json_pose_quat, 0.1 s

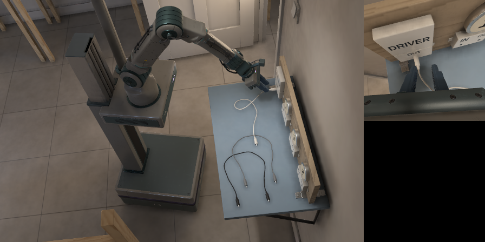R 617 62 98, 62 3 -79, 6 -100 0, 29. Camera 635 -1036 1503, -21 52 -83, 97 18 -14
{"arm": {"position": [0.617, 0.062, 0.098], "rotation": [0.009, -0.945, -0.027, -0.327], "gripper": 0.029}}

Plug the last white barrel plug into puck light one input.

{"arm": {"position": [0.610, 0.040, 0.100], "rotation": [-0.019, -0.943, 0.056, -0.326]}}
